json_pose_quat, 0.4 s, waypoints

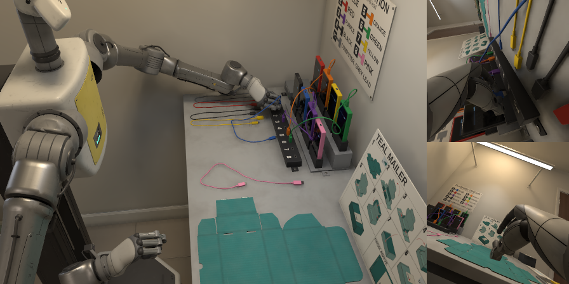R 278 -237 98, 84 31 -44, 47 -2 88, 9, tips 17 33 122, 18 68 124, 7 47 81, -11 44 71. L 736 425 54, 88 3 -47, -6 100 -6, 2, tips 18 -39 122, 18 -65 124, 7 -49 68, -11 -46 60. Base. Camera 398 -912 1025, 3 76 -65, 100 -8 -4
{"right": {"position": [0.278, -0.237, 0.098], "rotation": [0.263, 0.546, 0.651, 0.458], "gripper": 0.009, "thumb": [0.017, 0.033, 0.122], "index": [0.018, 0.068, 0.124], "middle": [0.007, 0.047, 0.081], "ring": [-0.011, 0.044, 0.071]}, "left": {"position": [0.736, 0.425, 0.054], "rotation": [0.516, -0.041, 0.856, -0.007], "gripper": 0.002, "thumb": [0.018, -0.039, 0.122], "index": [0.018, -0.065, 0.124], "middle": [0.007, -0.049, 0.068], "ring": [-0.011, -0.046, 0.060]}, "base": [0.000, 0.000, 0.000]}

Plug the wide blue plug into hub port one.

{"right": {"position": [0.278, -0.238, 0.098], "rotation": [0.262, 0.546, 0.647, 0.463]}, "left": {"position": [0.735, 0.425, 0.051], "rotation": [0.502, -0.040, 0.864, -0.006], "gripper": 0.000, "thumb": [0.019, -0.054, 0.116], "index": [0.022, -0.048, 0.115], "middle": [0.007, -0.049, 0.067]}, "base": [0.000, 0.000, 0.001]}
